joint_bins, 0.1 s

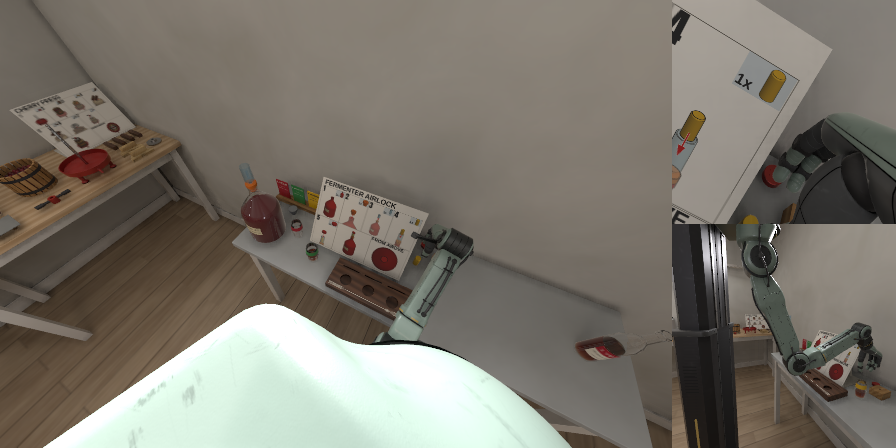R joints -14 16 102 9 -81 -3, 635 197 121, -4 10 -99, 94 34 0, 44, tips 20 24 148, 31 88 150, 8 88 150, -13 48 79. Torso joints 648. Camera 77 58 861, 39 48 -79, 78 -63 0

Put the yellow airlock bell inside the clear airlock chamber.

127 126 126 127 132 129 98 128 128 128 128 128 128 128 128 128 128 128 128 128
